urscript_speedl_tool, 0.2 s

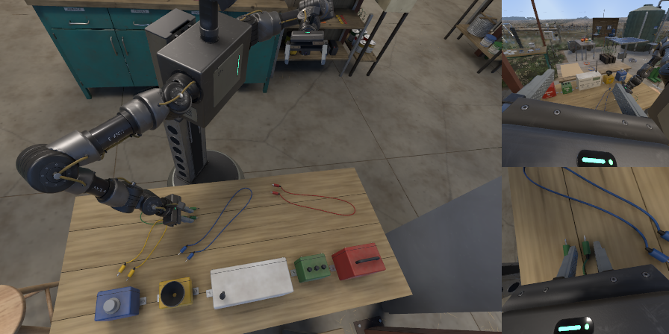R -131 986 358, 61 79 8, 14 0 -99, 31. L 244 494 747, -15 11 -98, -96 23 17, 110. Camera 1020, 10 85 52, 99 -12 0

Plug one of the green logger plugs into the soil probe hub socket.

speedl(in_tool([-0.013, 0.000, 0.017, 0.03, 0.00, -0.03]), a=5) # right
rq_move(184) # right
speedl(in_tool([0.000, 0.000, 0.000, 0.00, 0.00, 0.00]), a=5) # left
rq_move(0) # left
